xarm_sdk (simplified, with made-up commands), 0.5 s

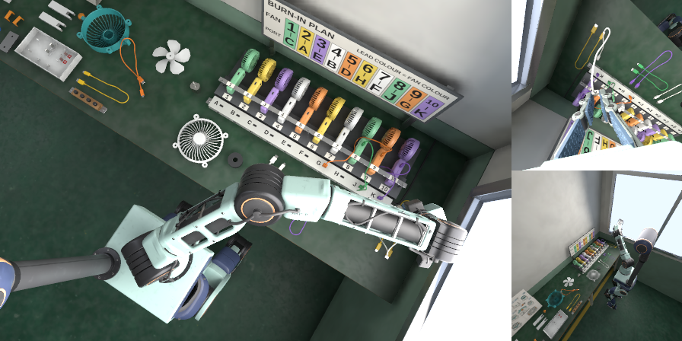R 470 -485 290, 31 4 -95, -74 64 -21, 15. Base. Camera 201 -207 1232, 16 12 -98, 52 -85 -1
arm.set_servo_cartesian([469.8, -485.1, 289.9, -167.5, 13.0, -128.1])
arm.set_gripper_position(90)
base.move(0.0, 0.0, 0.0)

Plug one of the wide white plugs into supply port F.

arm.set_servo_cartesian([455.2, -515.9, 405.0, -168.8, -16.1, -105.3])
arm.set_gripper_position(0)
base.move(0.0, 0.2, 0.0)
